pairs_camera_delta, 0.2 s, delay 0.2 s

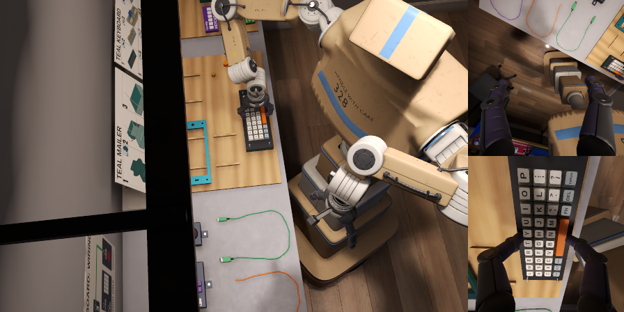R 82 -150 1813, 5 41 91, 99 -12 0, 67, tips 0 -44 146, 0 39 147. L 240 156 1198, 4 42 91, -56 -74 37, 126, tips 0 75 146, 0 -74 147. Base. Camera 1633, -3 -42 -91

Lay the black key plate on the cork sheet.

R: position x=+0 y=+0 z=+0 rotation rx=+0.0 ry=+0.1 rz=-0.1 grip=+36 thumb thumb_x=+0 thumb_y=-19 thumb_z=+0 index index_x=+0 index_y=+23 index_z=+0 | L: position x=+0 y=+0 z=+0 rotation rx=+0.0 ry=-0.1 rz=+0.0 | base forward=+0 left=+0 turn_left=+0.0
